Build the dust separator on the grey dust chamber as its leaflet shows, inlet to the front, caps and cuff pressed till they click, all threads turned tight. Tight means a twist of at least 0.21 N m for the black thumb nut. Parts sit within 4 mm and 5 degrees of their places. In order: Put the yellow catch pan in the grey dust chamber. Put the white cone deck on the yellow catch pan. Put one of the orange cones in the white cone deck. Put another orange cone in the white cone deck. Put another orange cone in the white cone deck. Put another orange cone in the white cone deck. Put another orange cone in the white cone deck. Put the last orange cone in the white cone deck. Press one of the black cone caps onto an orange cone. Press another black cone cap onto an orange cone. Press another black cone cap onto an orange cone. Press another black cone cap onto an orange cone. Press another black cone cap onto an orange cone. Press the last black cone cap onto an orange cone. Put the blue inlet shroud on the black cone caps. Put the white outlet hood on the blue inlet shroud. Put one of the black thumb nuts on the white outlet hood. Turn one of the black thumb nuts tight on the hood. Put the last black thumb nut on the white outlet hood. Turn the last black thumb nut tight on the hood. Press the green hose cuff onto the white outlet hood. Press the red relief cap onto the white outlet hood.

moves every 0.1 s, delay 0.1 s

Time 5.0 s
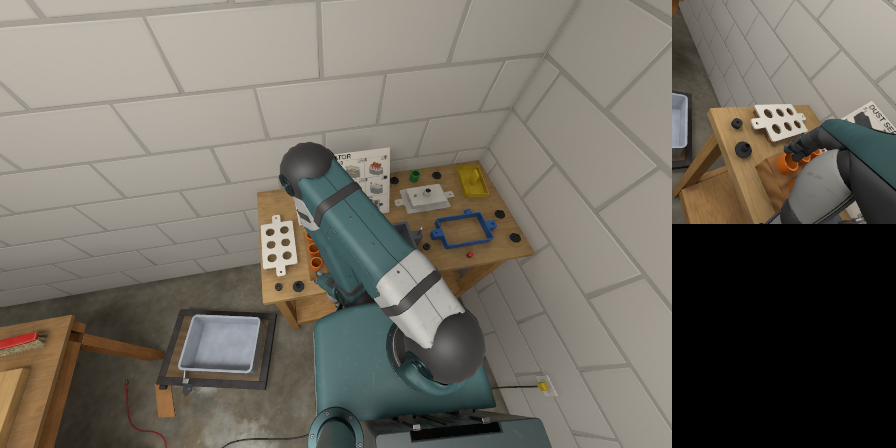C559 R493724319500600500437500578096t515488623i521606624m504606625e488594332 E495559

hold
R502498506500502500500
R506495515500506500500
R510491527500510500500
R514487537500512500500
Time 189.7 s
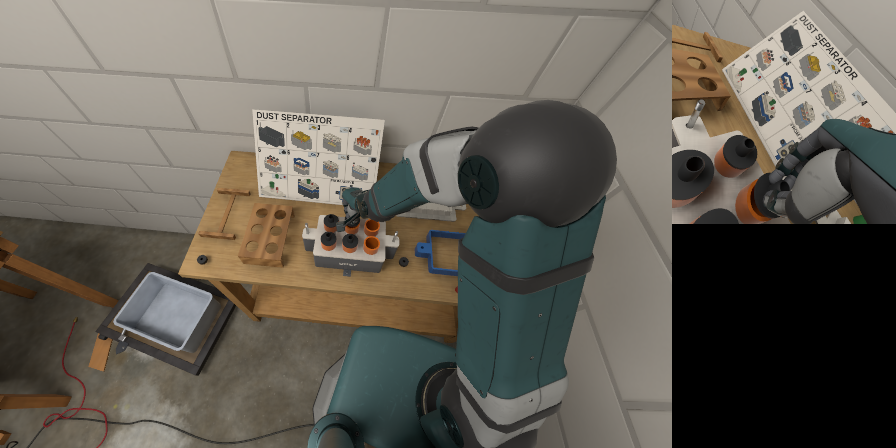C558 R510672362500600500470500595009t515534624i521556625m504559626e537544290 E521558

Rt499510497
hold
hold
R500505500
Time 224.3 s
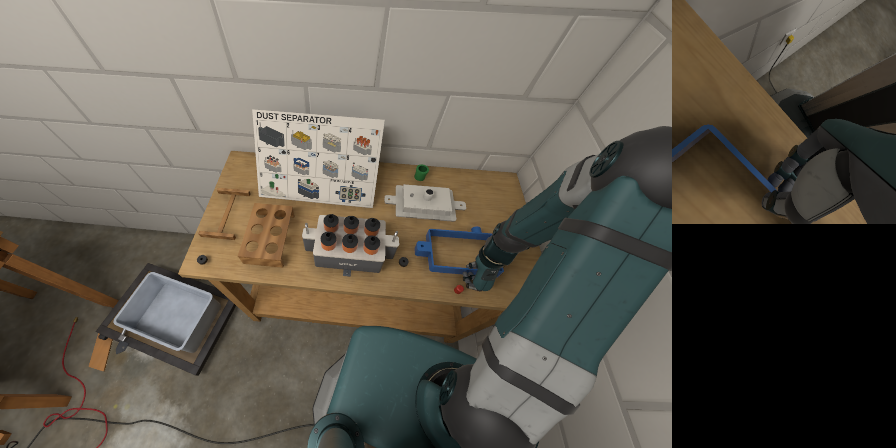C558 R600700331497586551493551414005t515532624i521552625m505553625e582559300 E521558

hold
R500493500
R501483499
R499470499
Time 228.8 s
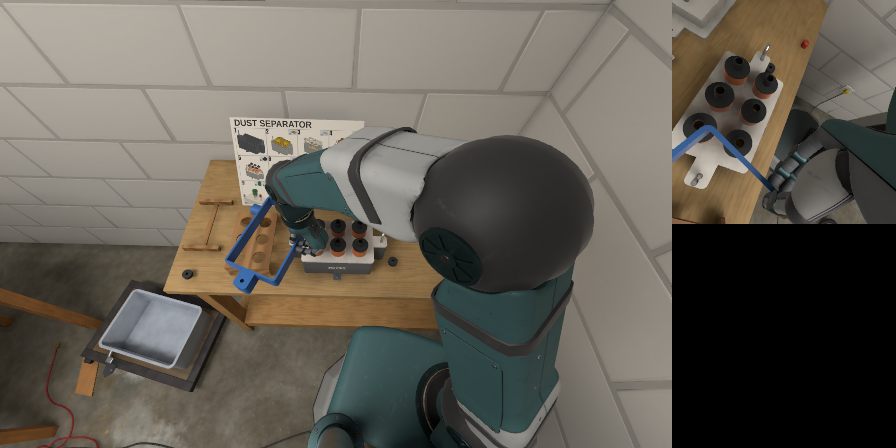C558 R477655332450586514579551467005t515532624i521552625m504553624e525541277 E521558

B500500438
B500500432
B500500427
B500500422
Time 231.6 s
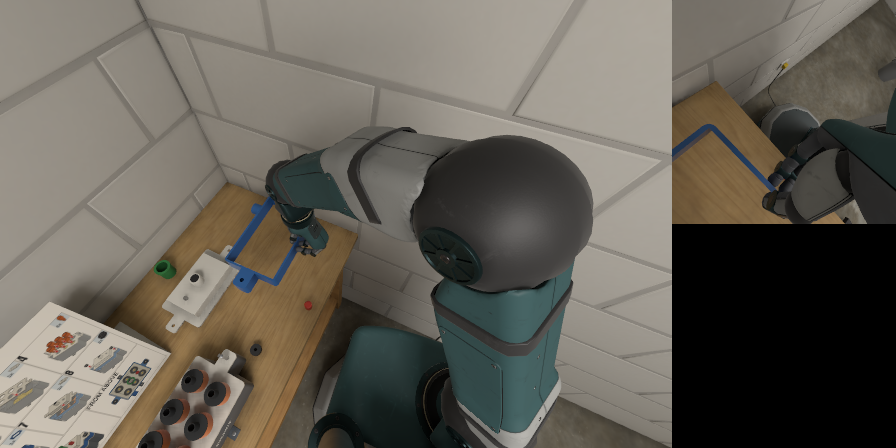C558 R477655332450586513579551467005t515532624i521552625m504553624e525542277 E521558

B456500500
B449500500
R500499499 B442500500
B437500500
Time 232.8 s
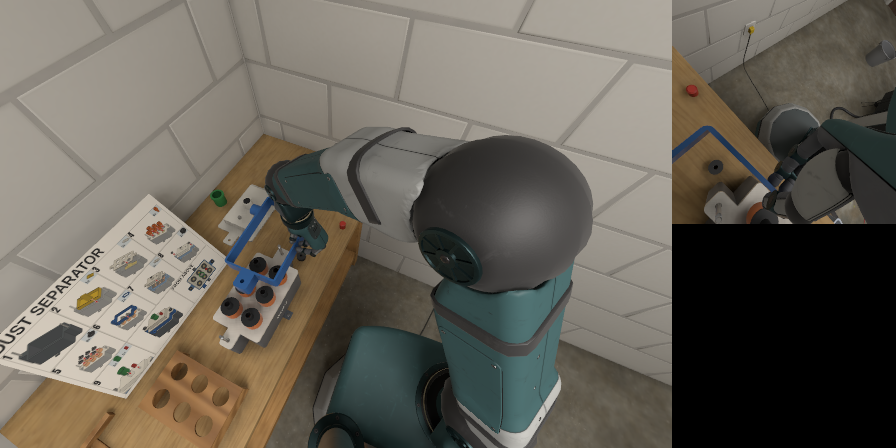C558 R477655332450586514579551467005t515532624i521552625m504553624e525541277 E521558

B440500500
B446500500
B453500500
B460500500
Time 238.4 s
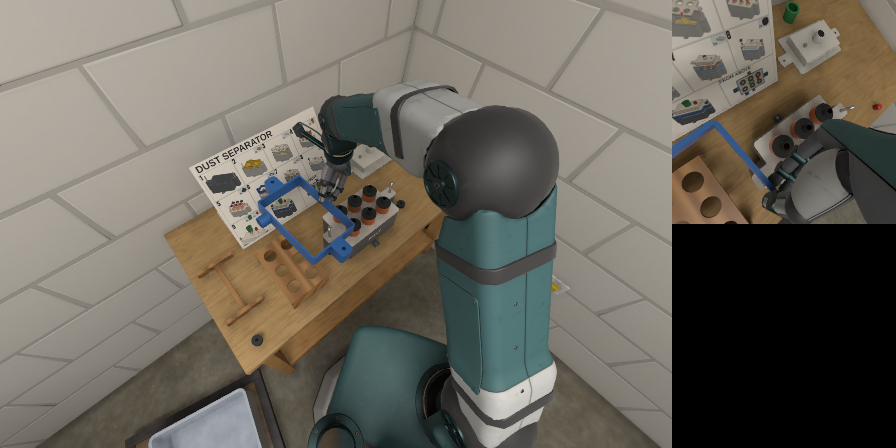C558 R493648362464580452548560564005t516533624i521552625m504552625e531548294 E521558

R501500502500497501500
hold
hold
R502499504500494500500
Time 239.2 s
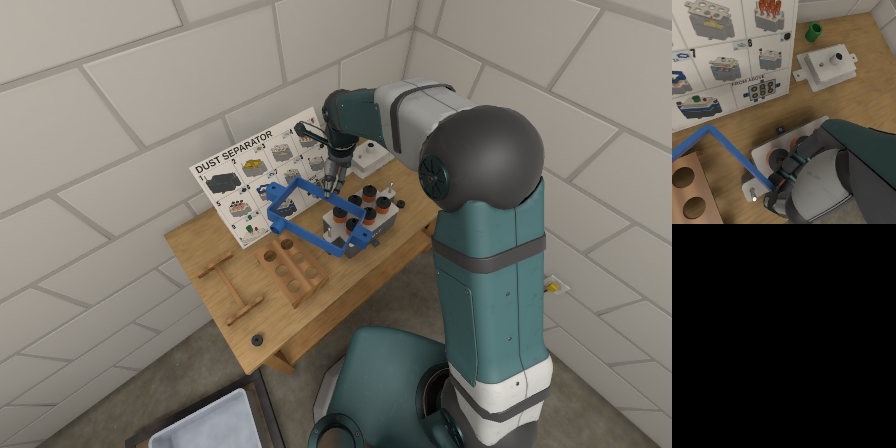C558 R495649367475581447532559574004t515534624i521552625m504553624e531550297 E521558

R504500509501485500500
R503501509501486500500
R503500509501486500500
R503500508501485500500
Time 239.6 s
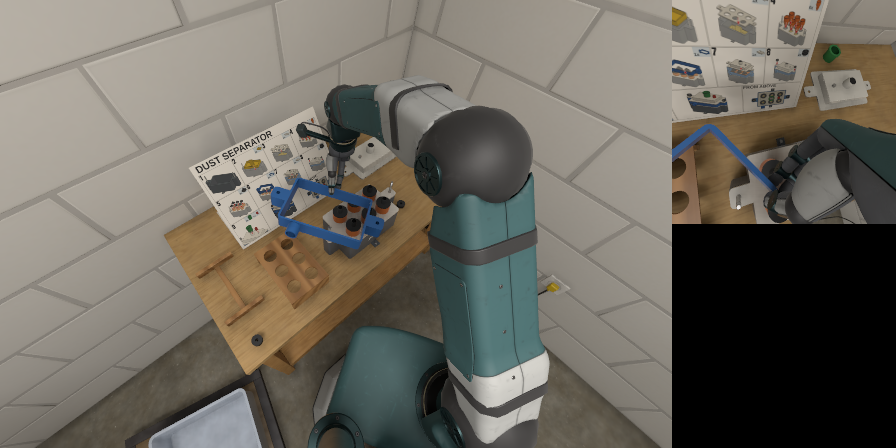C558 R497649371486582444516557580004t515534624i521552625m504553624e531553300 E521558

R503500508501485500500
R503501508501485500500
R502501508501485500500
R502501507501485500500t501512496
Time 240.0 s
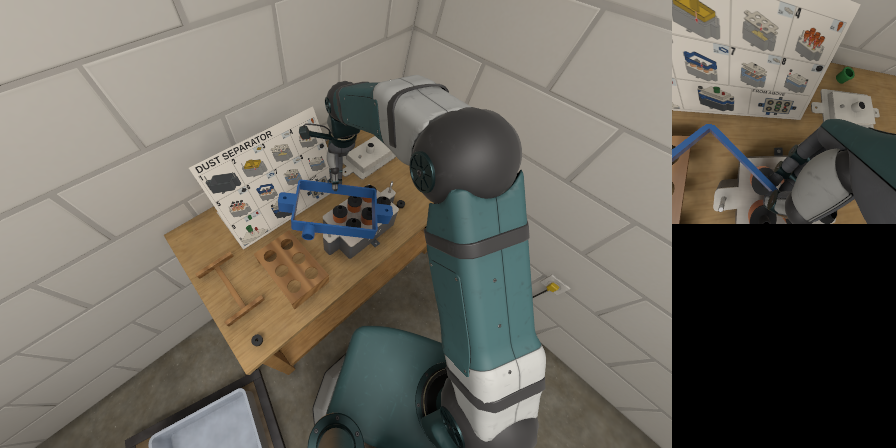C558 R499650374499583445498555583004t515534624i521552625m504553624e531555302 E521558

R502501506501485499500
R502500506501485499500
R502500506501486499500
R502500505501486499500
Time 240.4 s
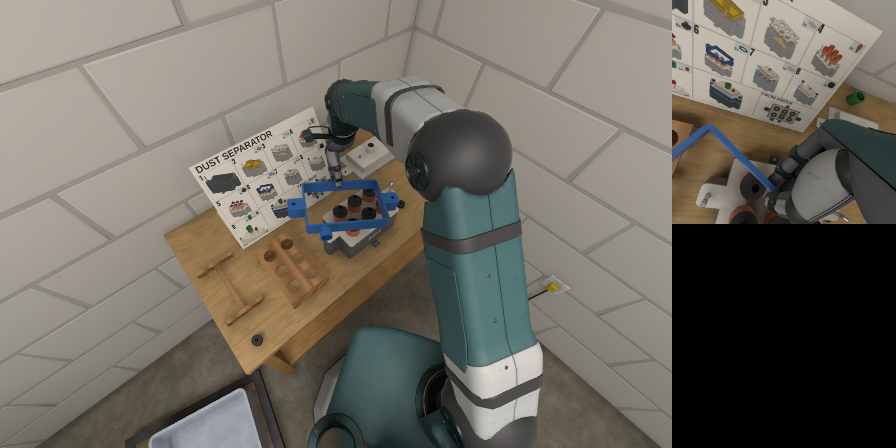C558 R500650377512584448480554582004t515533624i521552625m504553624e531557304 E521558

R502501505501485499500
R502501505501485499500
R502501505501485499500
R502501504501485499500
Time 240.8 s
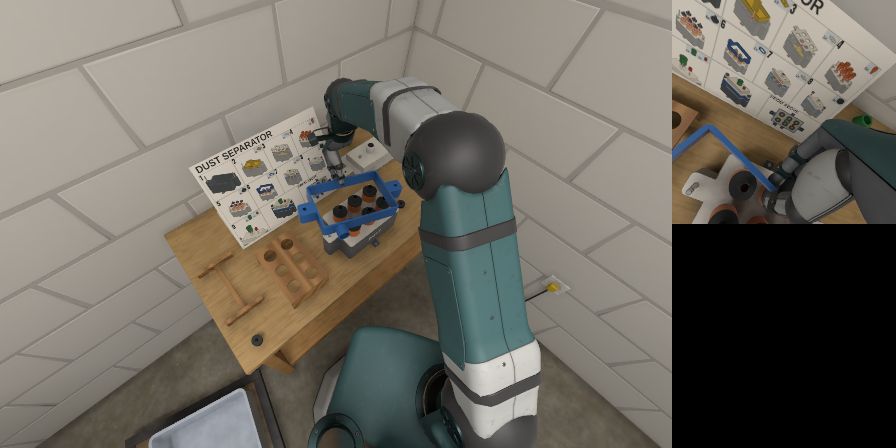C558 R502651380523585453464552577004t515533624i521552625m504553624e530558306 E521558

R502501504501485499500
R502501503501486499500
R502502504500487499500
R505505509500490499500
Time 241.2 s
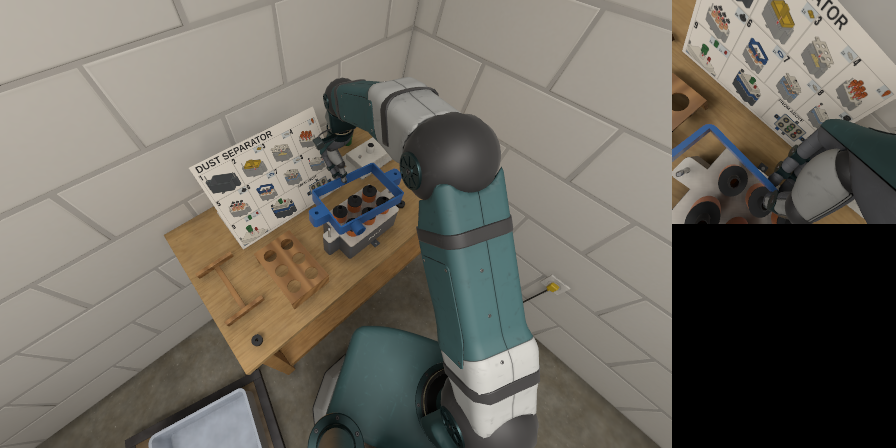C558 R503652382534586462449551569004t515533624i521552625m504553624e530559306 E521558

R508509515500494499500
R510515516
R509521514500501500500
R506521508
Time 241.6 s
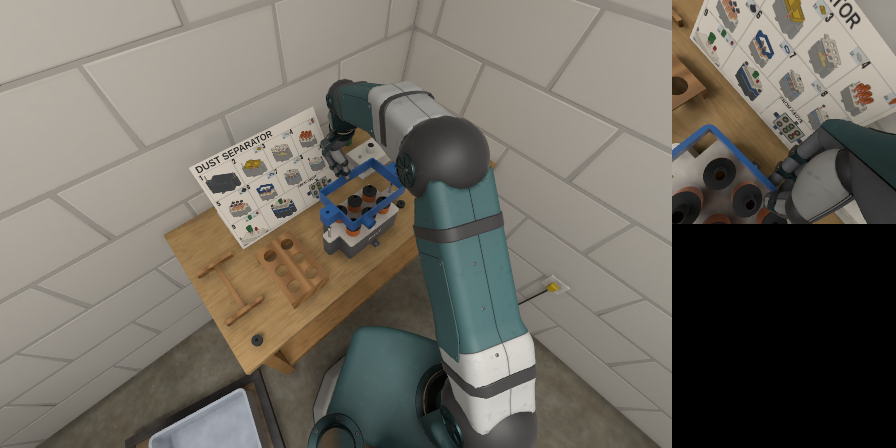C558 R506656387539586466443552564004t515533624i521552625m504553624e530563310 E521558

R502516503
R500508500
hold
hold
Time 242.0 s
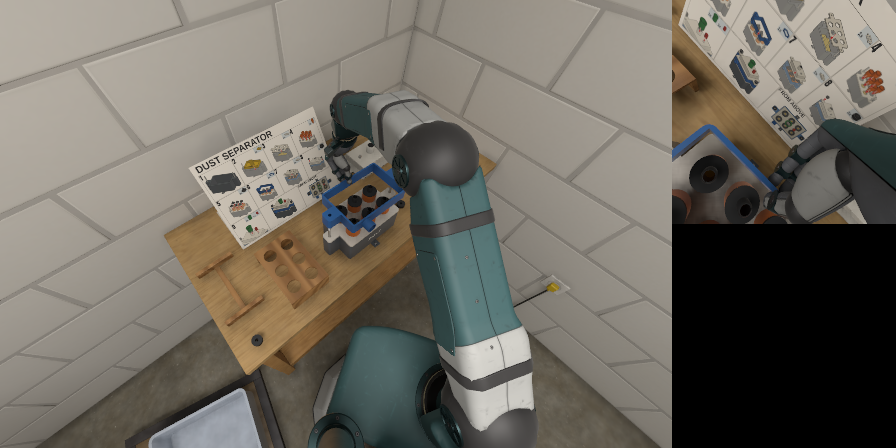C558 R507663389538586465444551565004t515533624i521552625m504553624e530567313 E521558

R501499500
hold
hold
R501499500
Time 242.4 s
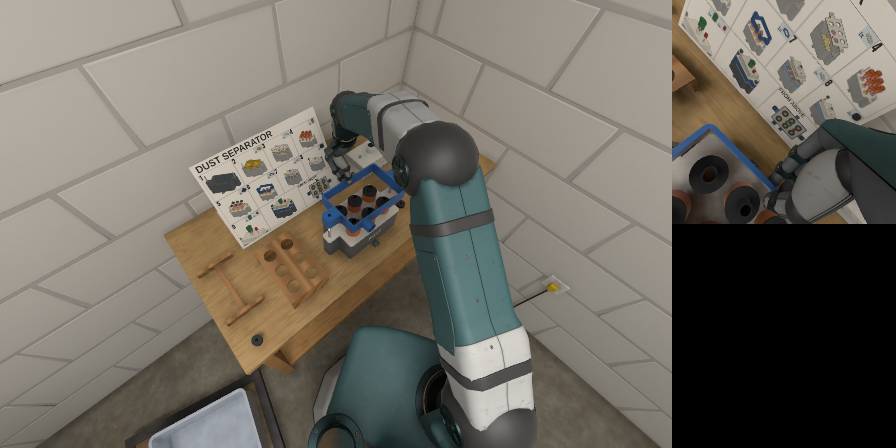C558 R507663389538586465444551565004t515533624i521552625m504553624e530567314 E521558

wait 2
R501500498501499500500
R500501497503499500500
R500501497503499501500
R500501498503500500500
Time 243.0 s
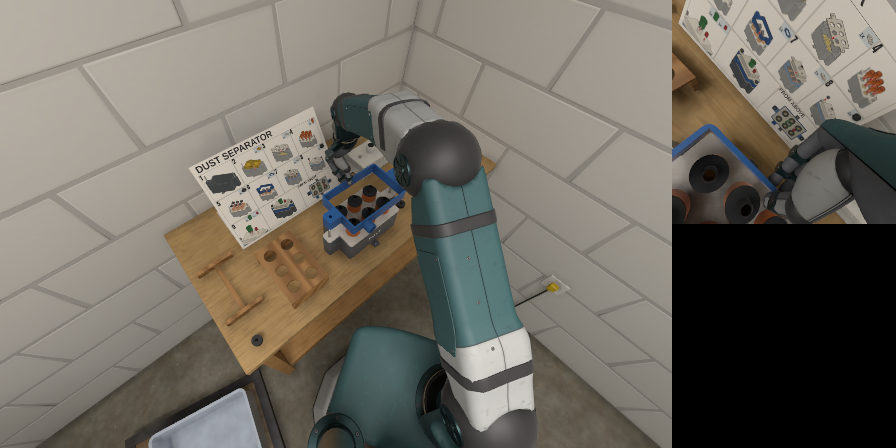C558 R507663389538587468443549566004t515533624i521552625m504553624e530566313 E521558

R500501499501500500500
hold
R501499500
hold
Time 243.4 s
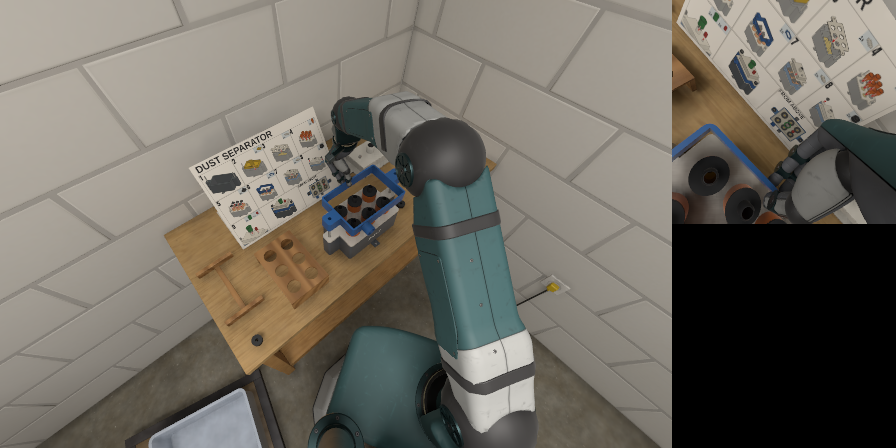C558 R507664388537588470442547567004t515533624i521552625m504552624e530565312 E521558

hold
R500501501
R500503501t502512496i499491496
R500504501
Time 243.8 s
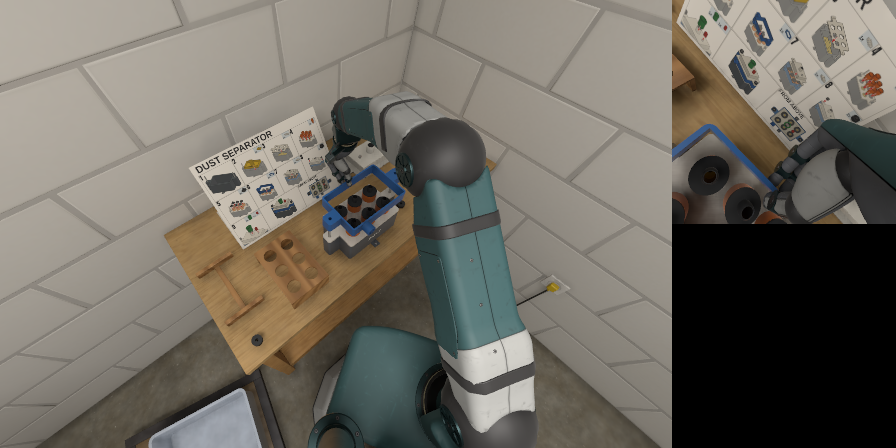C558 R507664389537588470442547567004t515533624i521552625m504552624e530565312 E521558

R500503501
R500502500
R501502499
R502502499
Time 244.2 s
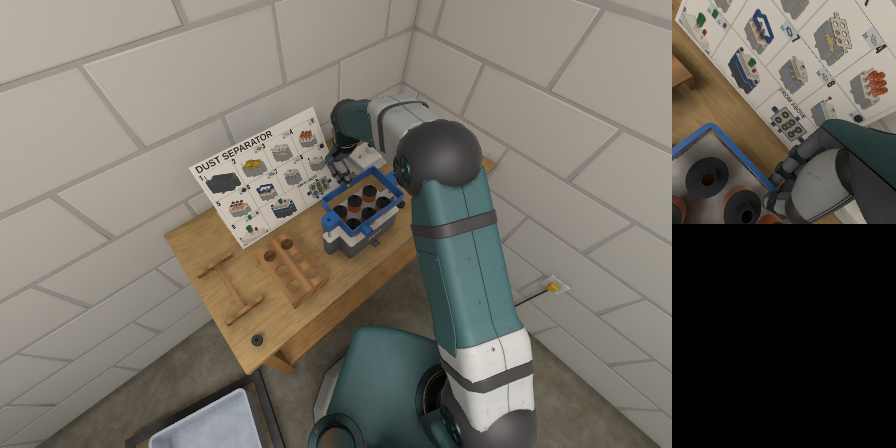C558 R506666389537588470442547567004t515533624i521552625m504552624e530566312 E521558

R502501499
R501501499
R500501500
R500502501
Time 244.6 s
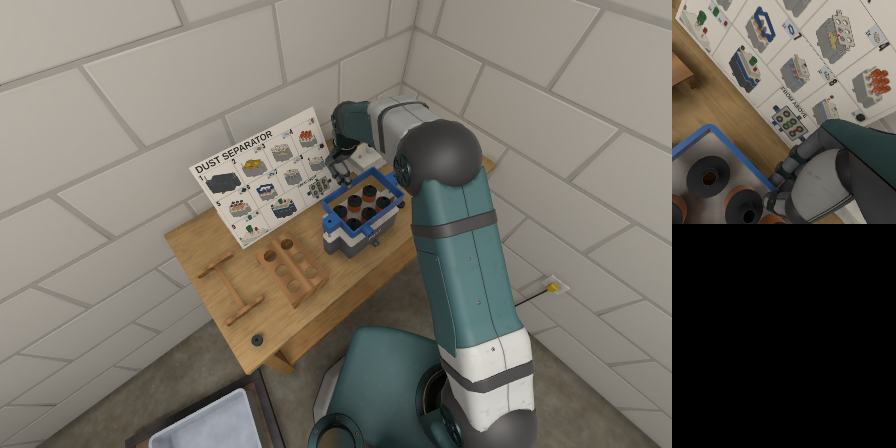C558 R507667389537588470442547567004t515533624i521552625m504552624e530566313 E521558

R500502502
R501502501
R502502499
hold
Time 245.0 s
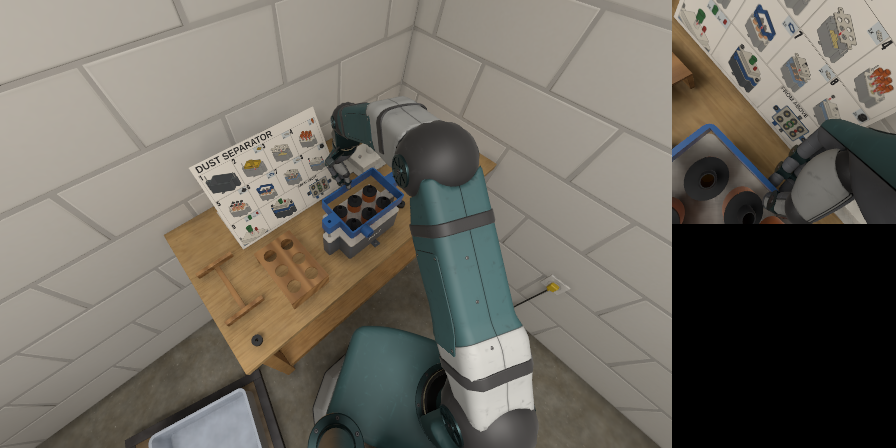C558 R506668389537588470442547567004t515533624i521552625m504552624e530567313 E521558

hold
hold
R500503501t501511497i500493497m500498499
R499506501t500509498i500493498
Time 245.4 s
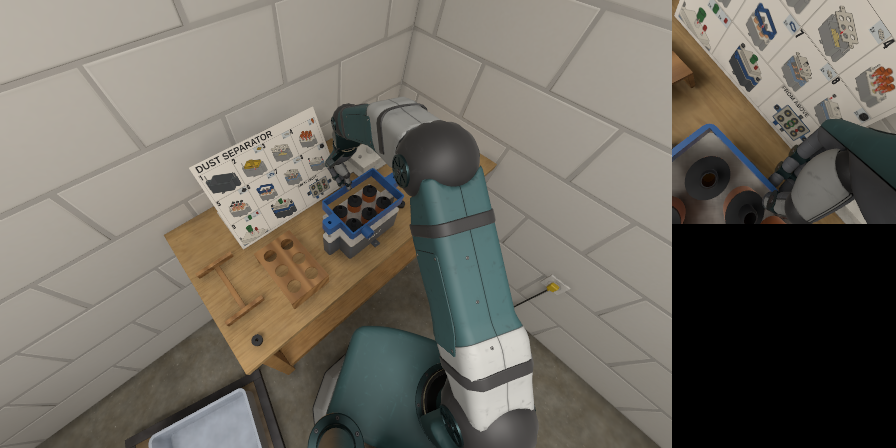C558 R507669389537588470442547567004t515533624i521552625m504552624e530567313 E521558

R500505499t500508498i500494498
R502502498m500499500
R501501499t501508498i499495498
R499502501
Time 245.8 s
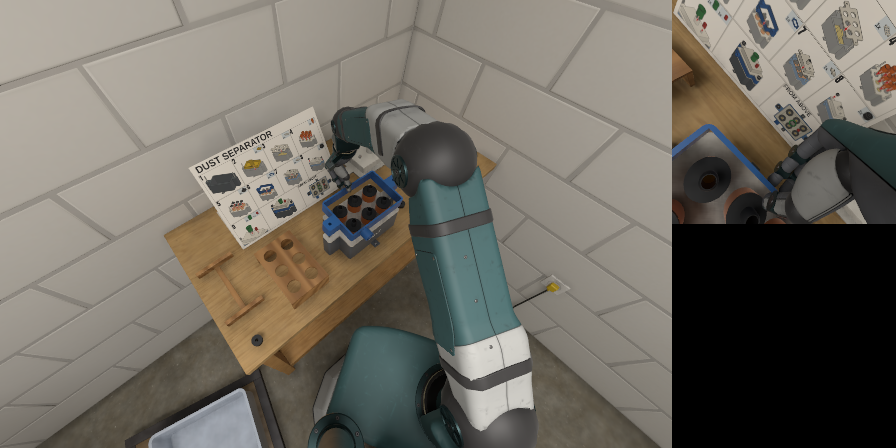C558 R507671389537588470442547567005t515532624i521552625m504552624e530568314 E521558

R499505501t500507498
R501506499i500495498
hold
R501501499
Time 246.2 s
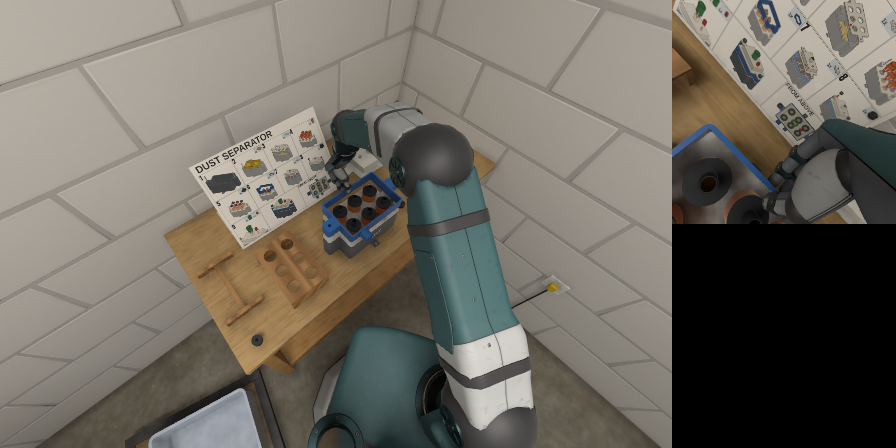C558 R506673389537588470442547567005t515532624i521553625m504552624e529569314 E521558

hold
R501500499
R501500499t500506498
R502504499t500505499i499496499m501500500
R502509499t500504499
R502511498
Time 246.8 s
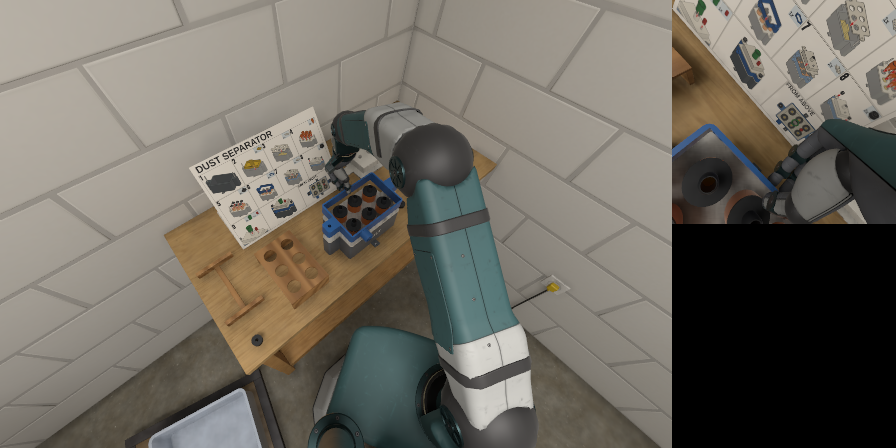C558 R506674389537588470442547567005t515532624i521553626m504553625e529569315 E521558

R502510498t500503499
R502506498t500502499i500495498m500498499
hold
Rt500501500i500495498
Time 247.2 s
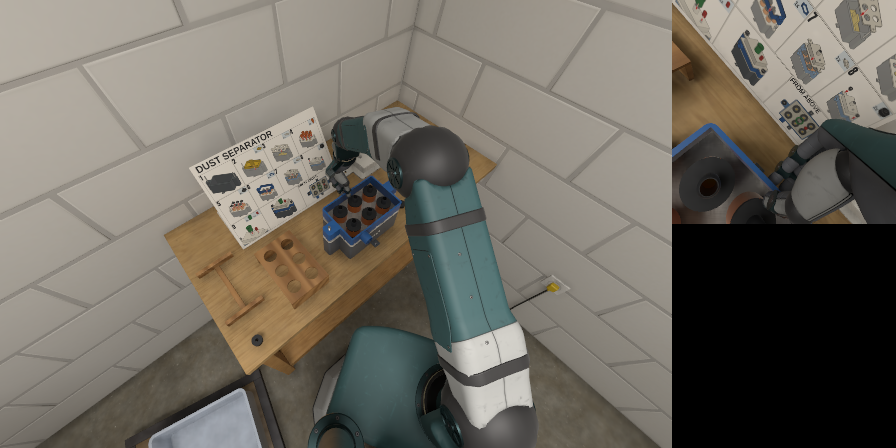C558 R507677388537588470442547567006t515533624i521554626m504554625e529571316 E521558

hold
R502501498500500500500i500497499m500499500
R501501499t500501500i500499500
Rt500499500i500501500m500501500
R500500500500500500500t500497500i500503500m500503500
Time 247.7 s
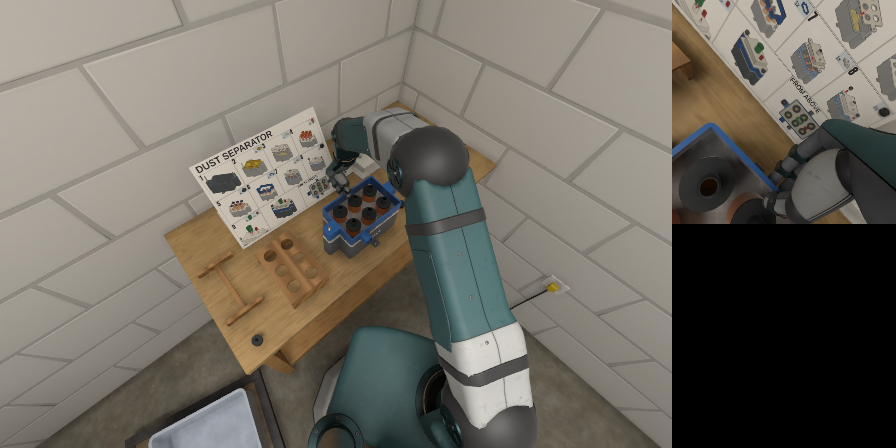C558 R507678389537588470442547567007t515533624i522555626m504554625e529571316 E521558

Rt500496499m500504499
Rt500497500m500503500
Rt501500500i500506499m500505500
Rt500503500i500505499
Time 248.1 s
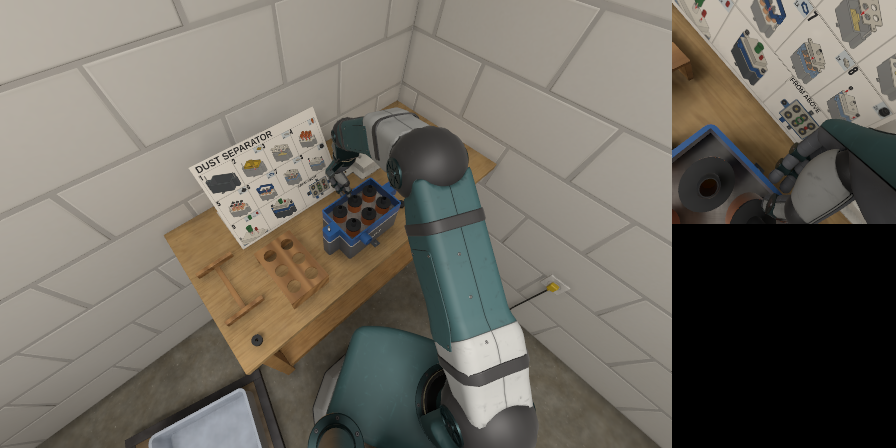C558 R507678389537588470442547567013t515530624i522558626m504558625e529571316 E521558

Rt500503500
R500498500i500501500
R500489500
R500477498
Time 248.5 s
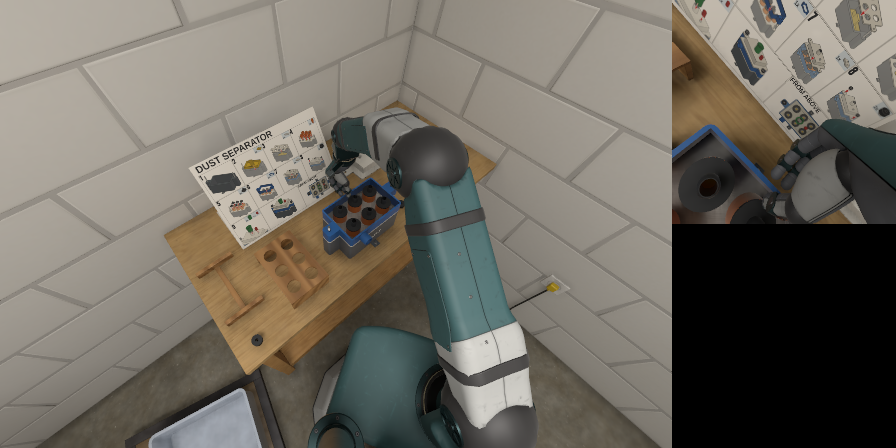C558 R507677389537588470442547567015t515532624i522562625m504561625e529571316 E521558

R502464492
R505457484
R509454474
R511456466
